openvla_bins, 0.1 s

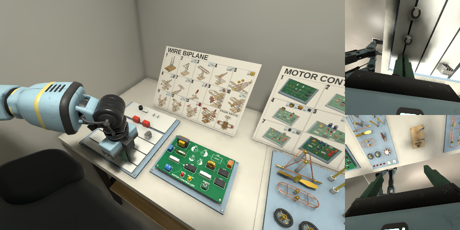R 491 137 97, 0 75 66, 85 34 -39, 110. L -162 147 549, 0 75 66, 51 -57 65, 4. Base. Head 31 41. Camera 491, 0 -75 -66

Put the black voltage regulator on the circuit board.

128 128 128 128 128 128 255 130 121 122 128 128 128 0 128 128 128 128 128
